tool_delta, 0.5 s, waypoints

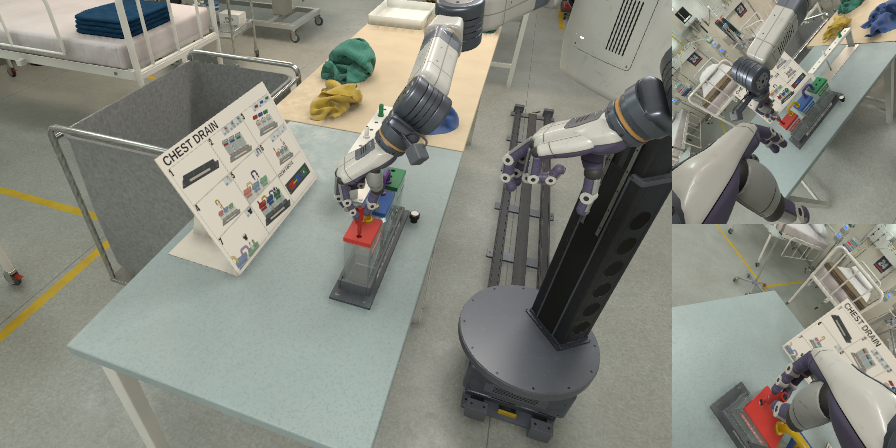R 46 511 667, 6 100 2, -100 6 1, 5, tips 15 34 124, 24 53 125, 7 55 125, -10 40 61, -20 38 57. L 298 366 519, 0 100 0, 77 0 -64, 81, tips 15 2 125, 24 -95 125, 6 -95 126, -10 -40 66, -21 -38 59. Camera 724, 0 63 77, 100 0 0

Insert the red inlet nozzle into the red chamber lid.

R501500505499498500495t501508498i499496498m499495497r500500500l501500500 L500500500500500500499t500500500i500500500m500500500r500500500l501500500
